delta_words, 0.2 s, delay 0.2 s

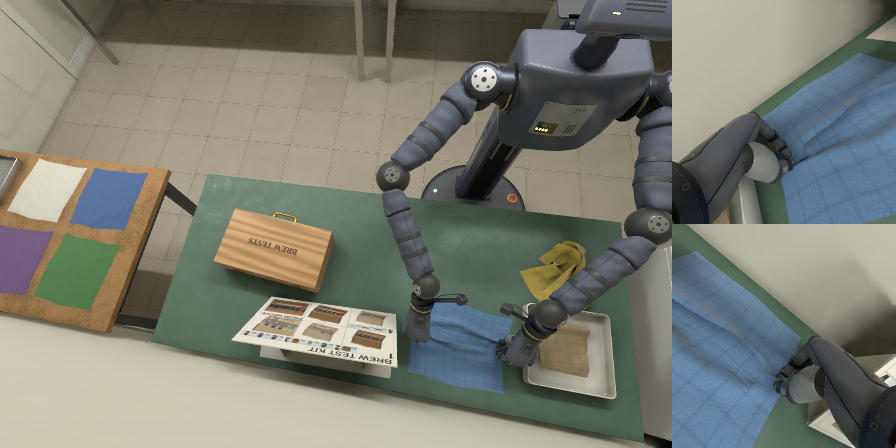R 147 1144 67, 0 100 0, -18 0 -98, 0, tips 15 38 125, 17 51 126, 7 44 66, -10 40 59, -21 41 54. L 381 1146 10, -17 98 5, 30 1 95, 0, tips 16 -37 123, 17 -50 124, 7 -44 63, -10 -43 56, -22 -42 51. Base. Camera 1960, -9 93 35, 100 10 0

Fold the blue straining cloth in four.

R down 2 near 1 tipaway 0t501512496i502487495m500501496r500501498l500501498 L right 1 up 2 tipaway 0t500494498i501506498m500500500r500500500l501501500 B500500500
